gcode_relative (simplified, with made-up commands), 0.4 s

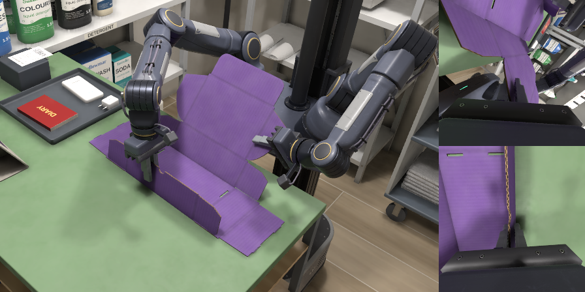R 623 -50 41, 2 13 -99, 100 2 3, 11. L 402 120 112, -16 -91 -39, 37 -42 83, 11. Base. Camera 1268 599 881, -64 -44 -63, -62 78 8

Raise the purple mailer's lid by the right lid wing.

T1 G91 G1 X1.2 Y0.4 Z-0.6 A-0.2 B0.2 C0.2 S0.0
T2 G91 G1 X38.4 Y1.1 Z-8.5 A-0.5 B14.2 C0.0 S0.2
